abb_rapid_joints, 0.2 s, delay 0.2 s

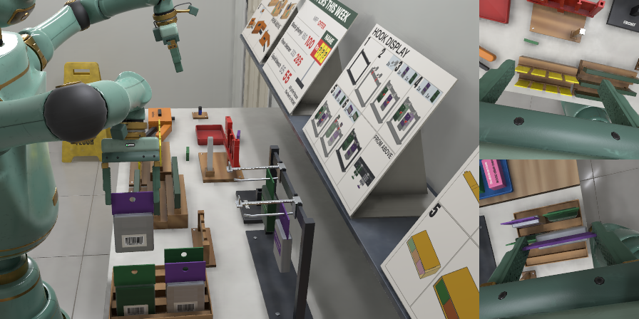R joints 125 43 -113 131 -123 123 -52, 348 -249 271, 1 -42 -91, -100 -3 0, 83. L joints 121 72 -94 104 134 -117 71, 467 402 363, 26 0 -97, 0 -100 0, 110. Torso joints 360. Base. Camera 398 -1288 856, 14 89 -43, 99 -14 4
T_ROB_R: MoveAbsJ [124.6,43.2,-112.9,131.3,-122.6,123.3,-52.3], vmax, fine, tool0;
T_ROB_R: g_MoveTo 83.0;
T_ROB_L: MoveAbsJ [121.2,71.8,-93.9,103.7,133.7,-116.8,71.1], vmax, fine, tool0;
T_ROB_L: g_MoveTo 110.0;
Set_torso [360.2];
Set_base [0.0,0.0,0.0];

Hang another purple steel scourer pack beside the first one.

T_ROB_R: MoveAbsJ [129.0,42.5,-114.8,129.2,-123.6,120.4,-66.1], vmax, fine, tool0;
T_ROB_R: g_MoveTo 78.1;
